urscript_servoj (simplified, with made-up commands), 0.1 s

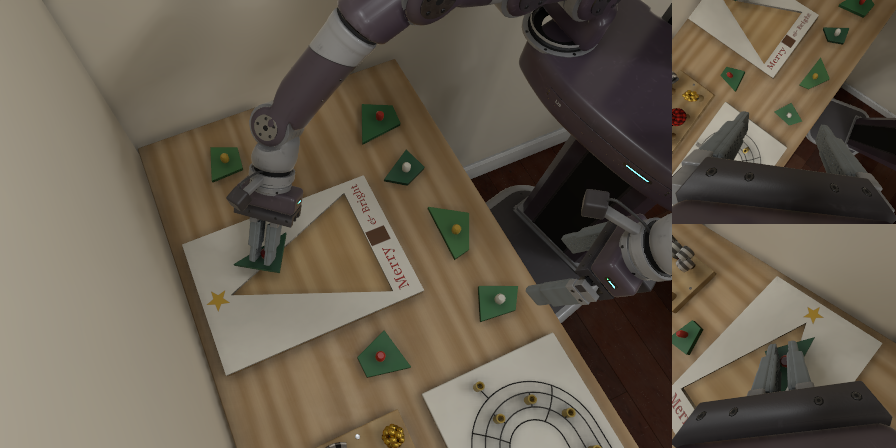R joints 12 68 -7 76 63 32 81, 674 -210 85, 49 38 -78, 59 -81 -2, 15. L joints 0 9 6 132 50 30 57, 386 104 220, 20 -38 -90, -97 -22 -13, 94. Torso joints 705. Camera 771 122 892, -25 -34 -91, -80 60 0
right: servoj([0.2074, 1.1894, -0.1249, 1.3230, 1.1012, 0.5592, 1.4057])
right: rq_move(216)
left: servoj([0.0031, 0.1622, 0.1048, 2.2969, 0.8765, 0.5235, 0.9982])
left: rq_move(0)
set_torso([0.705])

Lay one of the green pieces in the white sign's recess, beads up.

right: servoj([0.2083, 1.3142, -0.1557, 1.1468, 1.0134, 0.6953, 1.3749])
right: rq_move(255)
